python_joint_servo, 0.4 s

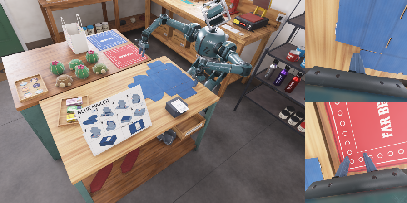R joints 115 59 -120 89 95 -67 28, 549 -373 32, 29 2 -96, 0 -100 -2, 42. L joints 111 60 -109 115 100 -82 53, 414 251 29, 3 -6 -100, 0 -100 6, 0. Torso joints 247. Base. Camera 1426 1004 1054, -42 -55 -72, -82 57 4
right.servo_j([2.004, 1.037, -2.087, 1.556, 1.666, -1.167, 0.482])
right.gripper.move(0.042)
left.servo_j([1.936, 1.053, -1.895, 2.009, 1.740, -1.429, 0.918])
left.gripper.move(0.000)
torso.move(0.247)
base.move(0.000, 0.000, 0.000)

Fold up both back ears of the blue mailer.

right.servo_j([1.948, 0.703, -2.034, 1.300, 1.865, -1.311, 0.533])
right.gripper.move(0.000)
left.servo_j([1.900, 0.850, -1.873, 1.605, 1.770, -1.410, 0.701])
